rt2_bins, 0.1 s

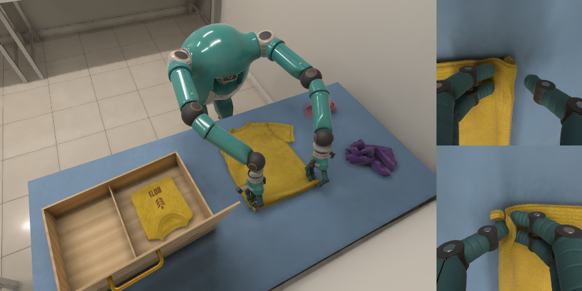R 742 -156 28, 33 -2 -94, -94 -2 -33, 0, tips 0 -8 142, 12 9 144, -12 9 144. L 761 154 31, 36 -1 -93, 93 0 36, 33, tips 0 26 146, 12 -24 147, -12 -24 147. Base. Camera 1022 -520 1030, -50 28 -82, 43 90 5

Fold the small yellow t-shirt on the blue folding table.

0 128 128 128 128 128 128 255 128 128 128 128 128 128 128 128 128 127 128 135 128 128 128 177 128 129 128 128 127 128 128 127 128 128 128 128
